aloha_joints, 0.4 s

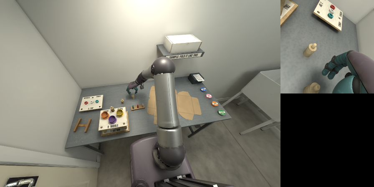R joints 3 52 5 82 45 50 -112, 597 112 91, 0 0 -100, 18 98 0, 38, tips 15 20 124, 24 73 125, 7 73 125, -10 40 66, -22 39 59. Torso joints 727. Base. Camera 18 141 787, 62 -11 -78, -17 -98 0
[0.060, 0.902, 0.081, 1.426, 0.794, 0.867, -1.946, 0.40, 0.015, 0.020, 0.124, 0.024, 0.073, 0.125, 0.007, 0.073, 0.125, -0.010, 0.040, 0.066, -0.022, 0.039, 0.059, 0.727, 0.000, 0.000, 0.000]

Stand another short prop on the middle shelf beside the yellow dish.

[0.072, 0.975, 0.103, 1.417, 0.807, 0.815, -1.995, 0.40, 0.015, 0.020, 0.124, 0.024, 0.073, 0.125, 0.007, 0.074, 0.125, -0.010, 0.040, 0.065, -0.021, 0.039, 0.059, 0.727, 0.000, 0.000, 0.000]
